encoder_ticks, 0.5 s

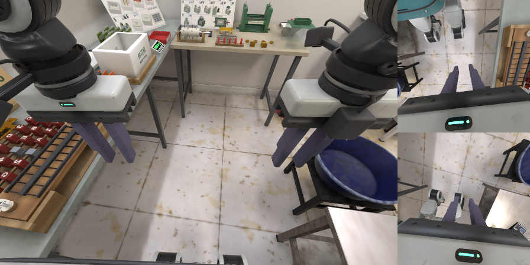R joints 134 46 -113 128 -60 81 73, 319 -171 182, 0 0 -100, 1 -100 0, 32. L joints 120 49 -97 128 116 -90 79, 318 170 181, -1 0 -100, -2 100 0, 32. Torso joints 259. Base. Head 2 50. Camera 148 2 463, 64 2 -77, 3 -100 0
3574,2573,767,3508,1367,2973,2883,32,3408,2601,947,3504,3364,1019,2952,32,259,0,0,2048,2070,2617

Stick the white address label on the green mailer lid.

3574,2572,766,3507,1366,2973,2883,32,3408,2601,946,3504,3363,1019,2952,32,259,8,0,2049,2071,2616
